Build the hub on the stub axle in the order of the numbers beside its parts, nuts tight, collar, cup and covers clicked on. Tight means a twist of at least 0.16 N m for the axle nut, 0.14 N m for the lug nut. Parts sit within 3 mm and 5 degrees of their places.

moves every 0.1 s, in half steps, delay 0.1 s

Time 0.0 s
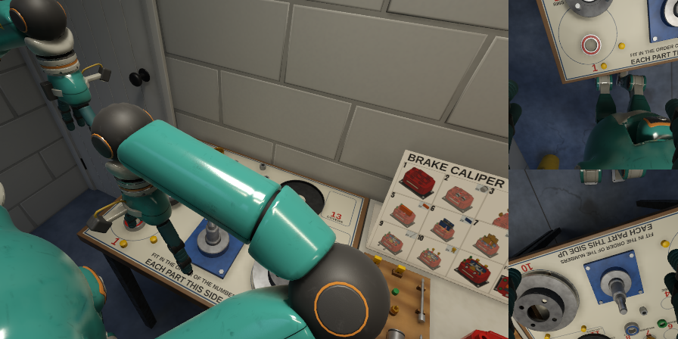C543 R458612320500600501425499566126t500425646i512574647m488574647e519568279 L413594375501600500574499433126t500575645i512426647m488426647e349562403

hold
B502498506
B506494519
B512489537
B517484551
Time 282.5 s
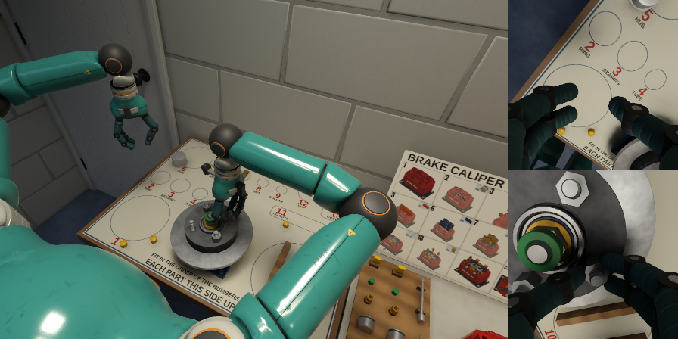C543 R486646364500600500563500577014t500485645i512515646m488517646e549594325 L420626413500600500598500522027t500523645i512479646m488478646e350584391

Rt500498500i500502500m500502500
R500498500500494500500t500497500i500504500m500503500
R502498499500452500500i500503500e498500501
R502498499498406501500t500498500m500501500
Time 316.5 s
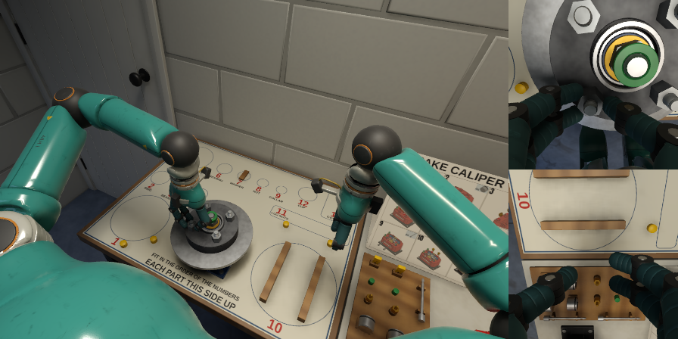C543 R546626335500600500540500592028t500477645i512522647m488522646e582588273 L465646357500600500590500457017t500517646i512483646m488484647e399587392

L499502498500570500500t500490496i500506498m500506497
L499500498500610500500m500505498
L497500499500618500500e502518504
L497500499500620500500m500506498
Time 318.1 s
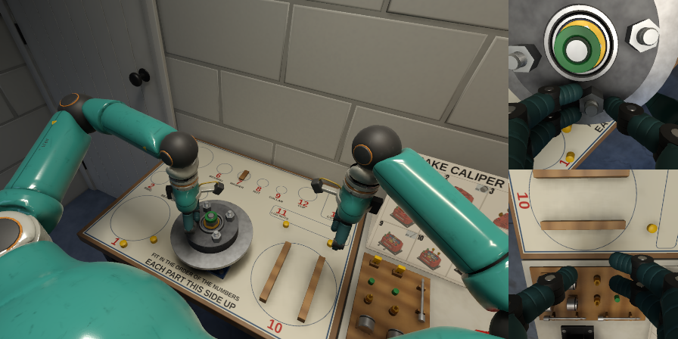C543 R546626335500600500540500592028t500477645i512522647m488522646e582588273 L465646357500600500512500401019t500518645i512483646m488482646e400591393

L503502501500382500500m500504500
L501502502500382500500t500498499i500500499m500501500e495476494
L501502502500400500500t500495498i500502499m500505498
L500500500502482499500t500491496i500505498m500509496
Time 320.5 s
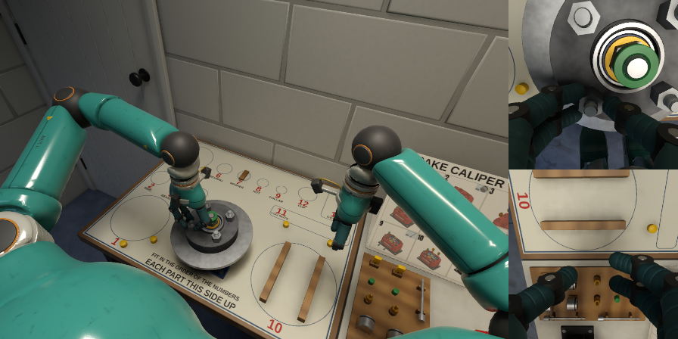C543 R546626335500600500540500592028t500477645i512522647m488522646e582588273 L465646357500600500590500457016t500516645i512484646m488483647e399587392

L500502500500476500500t500490496i500507497m500508497
hold
Lt500492497i500506498m500506498
L499500498500510500500t500494498i500505499m500504499
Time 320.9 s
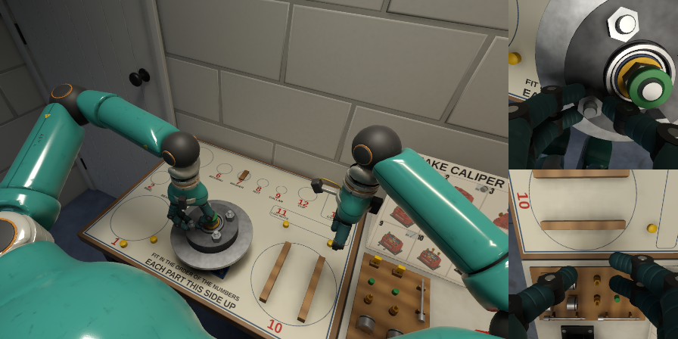C543 R546626335500600500540500592028t500477645i512522647m488522646e582588273 L465646358500600500599500486014t500515645i512485646m488484646e399586392

L499500498500550500500
L499500498500594500500
L498500496500614500500e500514504
L498500496500618500500
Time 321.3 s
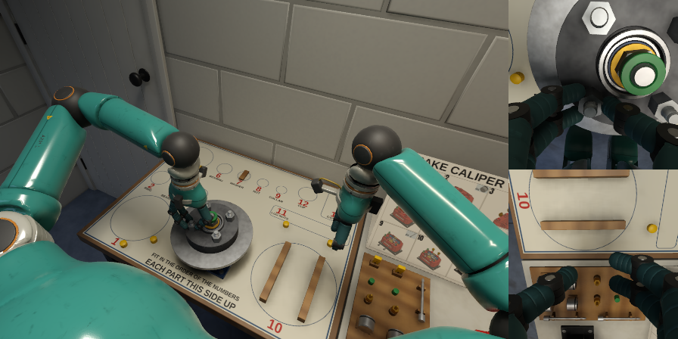C543 R546626335500600500540500592028t500477645i512522647m488522646e582588273 L465646357500600500587500451014t500515645i512485646m488484646e399588393

L496500497500618500500t500492497i500506498m500505498
L497500499500618500500t500491497i500507498m500506498e498518505
L497500499500616500500i500508497
L496500502500606500500t500493497i500506498m500505498
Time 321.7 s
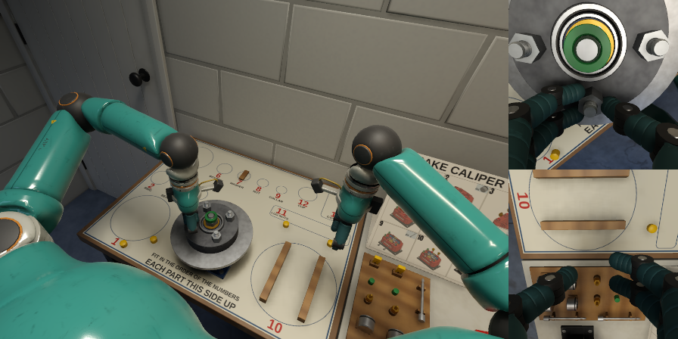C543 R546626335500600500540500592028t500477645i512522647m488522646e582588273 L465646357500600500516500401013t500515645i512485646m488484646e400592393

L498498501500566500500t500498499i500502499m500502499
L498498501500524500500t500501500i500499500m500499500
L498498501500506500500t500502500i500497500m500498500
L500498500500494500500t500503500i500497500m500496500
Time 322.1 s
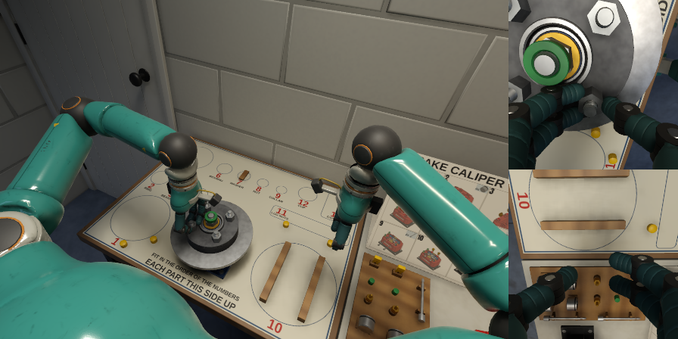C543 R546626335500600500540500592028t500477645i512522647m488522646e582588273 L464646357500600500465500406015t500516645i512484646m488484646e400595394

L502498499500450500500m500497500e501484497
L503498501500406500500i500499500
L503498501500386500500t500501500
L503500501500382500500t500497500i500504500m500504500e502480495
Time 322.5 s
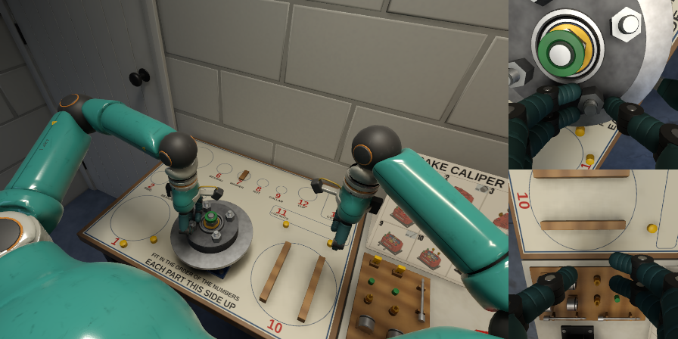C543 R546626335500600500540500592028t500477645i512522647m488522646e582588273 L464646357500600500500500400021t500519645i512481646m488481646e400592394

L503500501500384500500t500501500
L501500502500384500500i500505500m500504500
L501504502500382500500t500499500i500501500m500501500e497480495
L501504502500398500500t500494499i500503499m500503499
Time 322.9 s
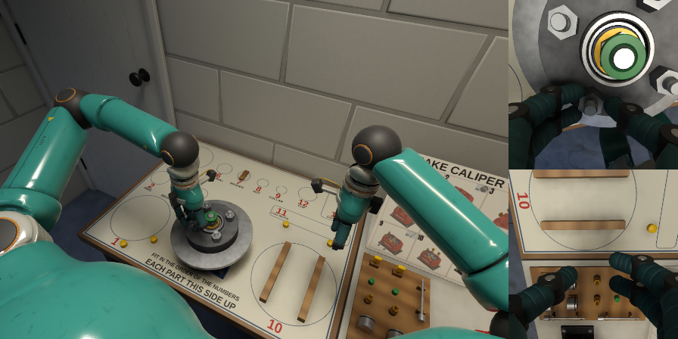C543 R546626335500600500540500592028t500477645i512522647m488522646e582588273 L465645357500600500571500429018t500518645i512484647m488483647e399588393

L502502499500480500500t500490497i500505498m500505498
L499500498500570500500t500490496i500507497m500507497
L498500496500610500500t500490496i500508497m500509497e500514504
L496500497500618500500
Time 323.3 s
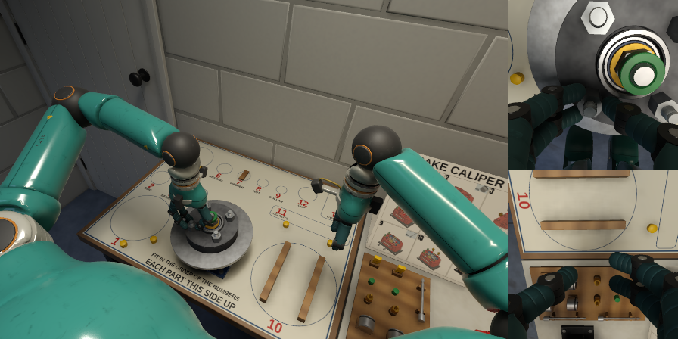C543 R546626335500600500540500592028t500477645i512522647m488522646e582588273 L465646357500600500587500451014t500516645i512486646m488484646e399588393

L496500497500618500500t500491497i500506498
L497500499500618500500e500518504
L496500500500616500500
L496498500500608500500t500493498i500505499m500506498
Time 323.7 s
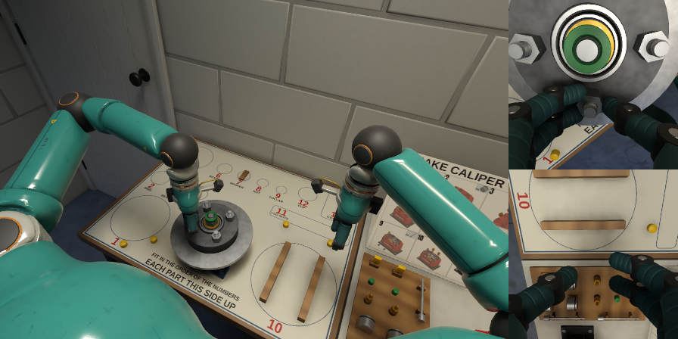C543 R546626335500600500540500592028t500477645i512522647m488522646e582588273 L465646357500600500516500401014t500516645i512486646m488484646e400592393

L498498501500566500500t500497499i500502499m500502499
L498498501500524500500t500501500i500499500m500499500
Lt500502500i500498500m500498500
L498498501501494502500t500502500i500497500m500497500
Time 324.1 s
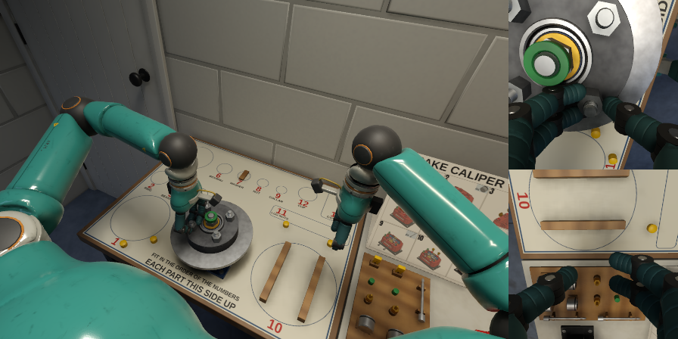C543 R546626335500600500540500592028t500477645i512522647m488522646e582588273 L464646357501600500465500406016t500517645i512485646m488483646e400595394

L500498500500452500500e501482497
L503498501500406500500m500499500
L503498501500386500500
L503500501500382500500t500496500i500503500m500504500
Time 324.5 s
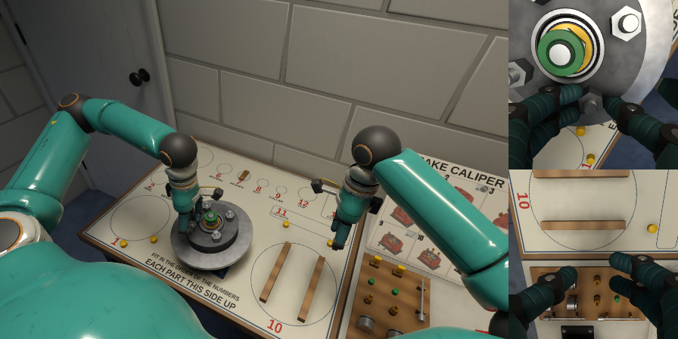C543 R546626335500600500540500592028t500477645i512522647m488522646e582588273 L464646357500600500500500400020t500519645i512482646m488481646e400592393

L503500501500382500500i500504500e497476495
L503500501500382500500t500501500m500504500
L501502502502382499500t500498499i500501500m500501500
L501504502502398499500t500494498i500502499m500504499
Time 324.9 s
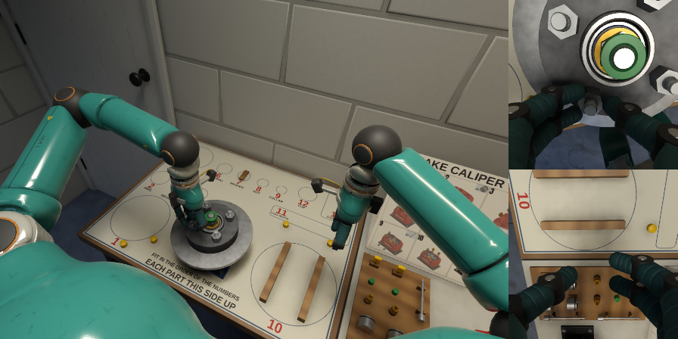C543 R546626335500600500540500592028t500477645i512522647m488522646e582588273 L465645357500600500578500438016t500517646i512485646m488483647e399587392

L502502499500482500500t500490497i500505498m500507498
L501502497500570500500t500493498i500504499m500506498e499506503
L498502496500610500500t500494498i500506498m500507498
L496500497498618501500t500494498
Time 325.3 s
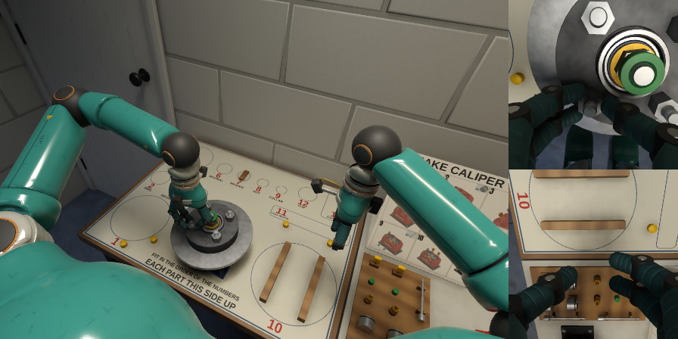C543 R546626335500600500540500592028t500477645i512522647m488522646e582588273 L465646357500600500587500451014t500515645i512485646m488483647e399587392

L497500499498620501500t500492497i500507498m500508497
L497500499500618500500t500491497m500508497e500518504
L497500499500616500500t500490496m500509497
L497500499500606500500t500493497i500505498m500506498
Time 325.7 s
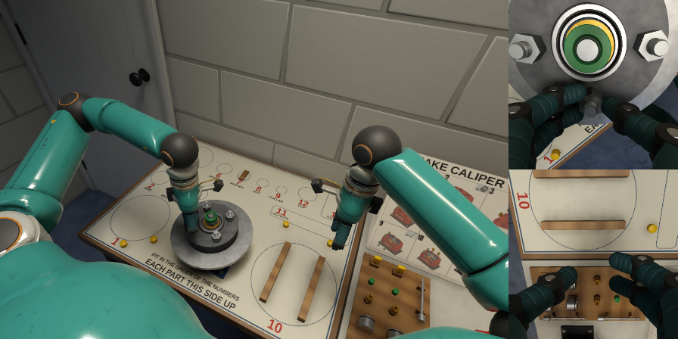C543 R546626335500600500540500592028t500477645i512522647m488522646e582588273 L465646357500600500516500401013t500515645i512486646m488484646e400592393

L498500501500566500500t500498499i500502499m500502499
L498498501500524500500t500501500i500499500m500499500
L498498501500506500500t500502500i500498500m500498500
L500498500500494500500t500503500i500497500m500497500e499490498
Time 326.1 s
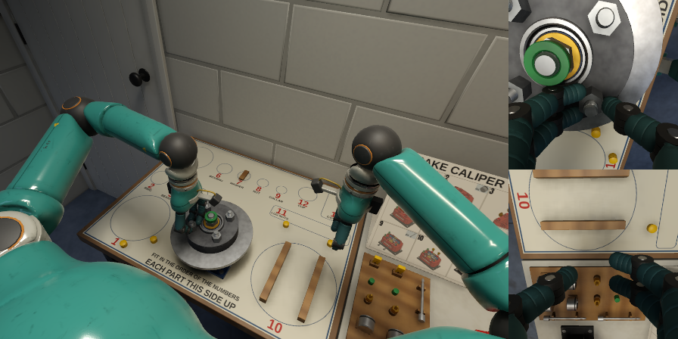C543 R546626335500600500540500592028t500477645i512522647m488522646e582588273 L464646357500600500465500406015t500516645i512485646m488483647e400595394

L500498500500450500500t500503500i500497500m500497500e498482496
L502498499500406500500m500497500
L503500501500386500500i500498500m500499500
L503500501500384500500t500496500i500504500m500505500e498482496
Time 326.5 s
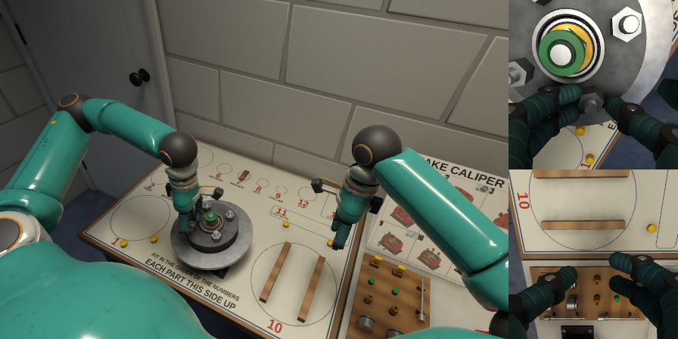C543 R546626335500600500540500592028t500477645i512522647m488522646e582588273 L464646357500600500490500401021t500519645i512482646m488480647e400592393

L503500501500382500500
L501500502500382500500t500495500m500505500e499480494
L501502502500382500500t500499499i500501499m500502499
L501502502500390500500t500495498i500503499m500504498e497482495
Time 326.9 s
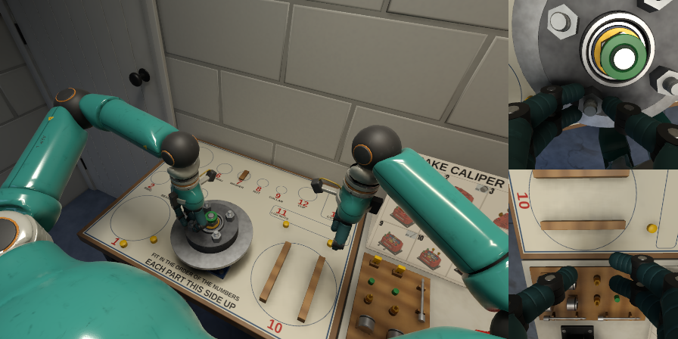C543 R546626335500600500540500592028t500477645i512522647m488522646e582588273 L465646357500600500578500438016t500516646i512484647m488483647e399588393

L500502500500432500500t500491496i500506497m500507497
L500502500t500491496i500507497
Lt500495498i500504499m500504499
L500500500500500500500
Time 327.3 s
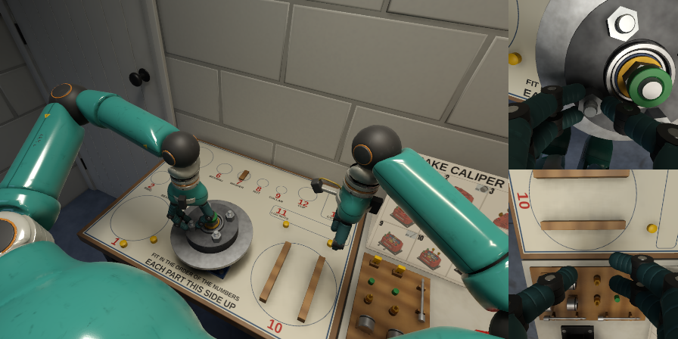C543 R546626335500600500540500592028t500477645i512522647m488522646e582588273 L465646357500600500599500486013t500515645i512485646m488484646e399585392

hold
L500502500500508500500
L499502498500550500500
L499500498500594500500t500494498i500505499m500505499e502512504
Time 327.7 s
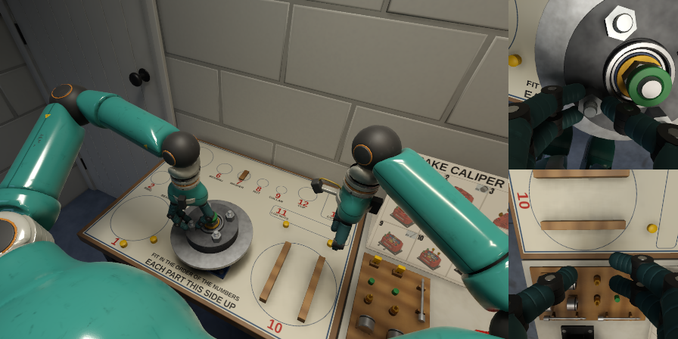C543 R546626335500600500540500592028t500477645i512522647m488522646e582588273 L465646357500600500598500478014t500515645i512485646m488484646e399586392

L499500498500614500500t500493497i500506498m500506498
L498502496500618500500t500493498i500505499m500505499
L497502499500618500500e498518505
L497500499500618500500i500505498m500505498
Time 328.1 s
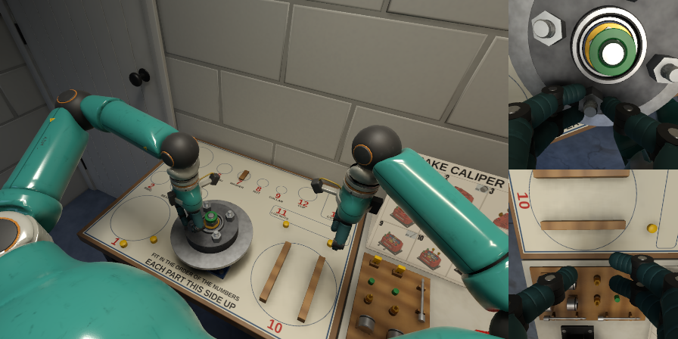C543 R546626335500600500540500592028t500477645i512522647m488522646e582588273 L465646357500600500548500412013t500515645i512485646m488484646e400590393

L497500499500616500500t500491497i500506498m500506498
L496500500498608501500t500493497i500505498m500505498
L498500501498568501500t500498499i500502499m500502499e496504502
L498498501t500501500i500499500m500499500
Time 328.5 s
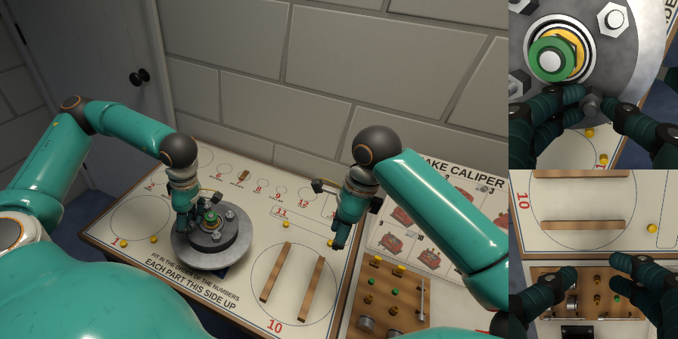C543 R547626335500600500540500592028t500477645i512522647m488522646e582588273 L464646357500600500469500405013t500515645i512485646m488484646e400594394

L498498501500504500500t500503500i500498500m500498500
L500500500500494500500t500504500i500497500m500497500
L500498500500452500500i500497500m500497500
L502498499500406500500
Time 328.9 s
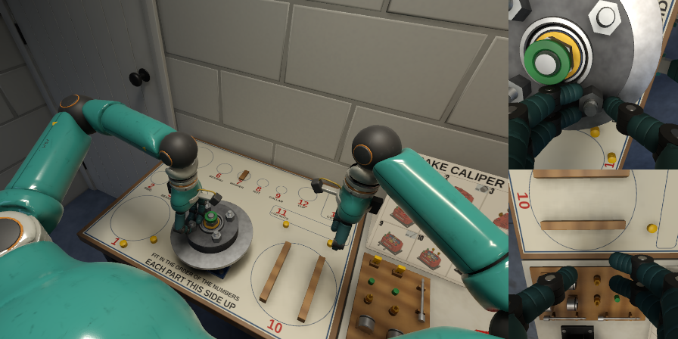C543 R546626335500600500540500592028t500477645i512522647m488522646e582588273 L464646357500600500471500404020t500519645i512482646m488482646e400593394

L503500501502386499500
L503500501502382499500t500497500i500504500m500504500
L503500501500382500500t500496500m500505500e497476495
L503500501500382500500i500504500
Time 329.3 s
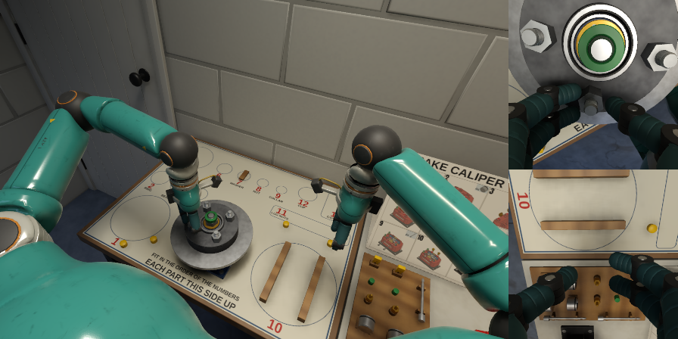C543 R546626335500600500540500592028t500477645i512522647m488522646e582588273 L465646357500600500553500416019t500518645i512482646m488482647e400590393

L501502502500382500500t500501500i500501500m500501500
L501504502500400500500t500497499i500503499m500502499
L501502502500482500500t500492497i500506498m500505498e499494498
L499500498500570500500t500491497m500506498
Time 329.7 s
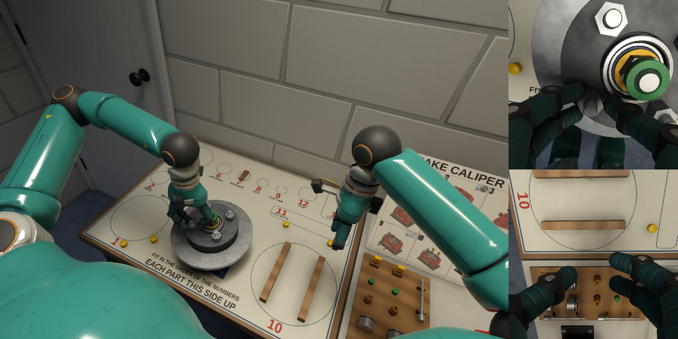C543 R546626335500600500540500592028t500477645i512522647m488522646e582588273 L465646357500600500596500474016t500517645i512484646m488483647e399586392

L498500496500610500500t500494498i500504499m500505499
L499500498500618500500t500493498i500504499m500506499e503520505
L497500499500618500500t500492497i500505498m500507498
L497500499500618500500t500491497i500506498
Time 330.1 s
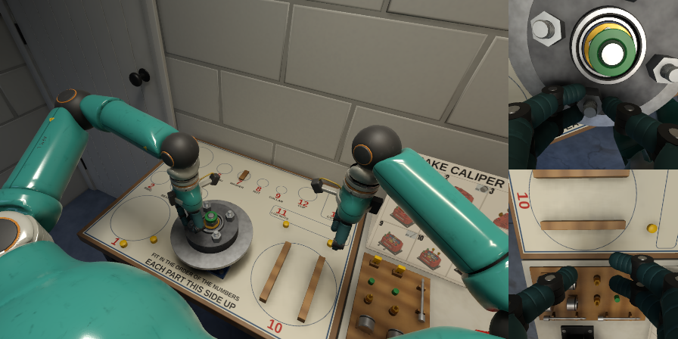C543 R546626335500600500540500592028t500477645i512522647m488522646e582588273 L465646357500600500548500412015t500516645i512485646m488484647e400589393

L497500499500616500500t500490496i500507498m500508497e500514504
L496500500500606500500t500493497i500505498m500506497
L498498501500566500500t500498499i500501499m500502499
L498498501500524500500t500501500i500499500m500499500
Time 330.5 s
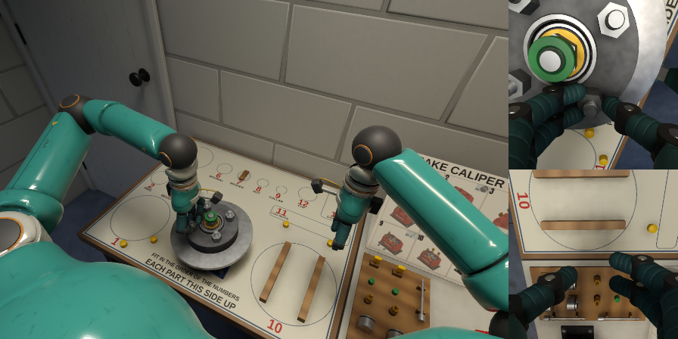C543 R546626335500600500540500592028t500477645i512522647m488522646e582588273 L464646357500600500470500405014t500516645i512486646m488484647e400593394

L498498501500504500500t500502500i500498500m500498500
L500498500500494500500t500503500i500497500m500496500
L503498501500452500500i500497500m500497500
L503498501500406500500
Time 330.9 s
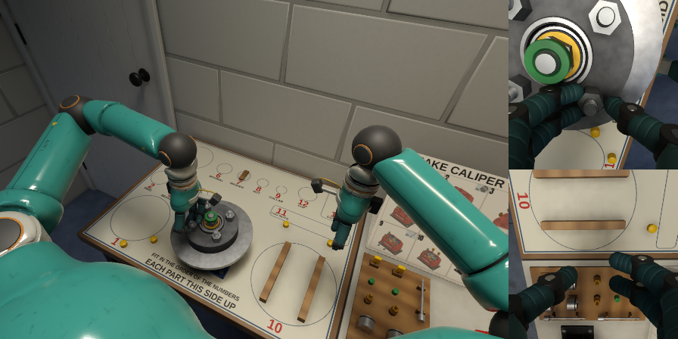C543 R546626335500600500540500592028t500477645i512522647m488522646e582588273 L464646357500600500471500404020t500519645i512483646m488482647e400594394

L502500499500386500500i500498500e499474494
L502500499500382500500t500497500i500504500m500504500
L503500501500382500500t500496500m500505500
L503500501500382500500t500496500m500505500
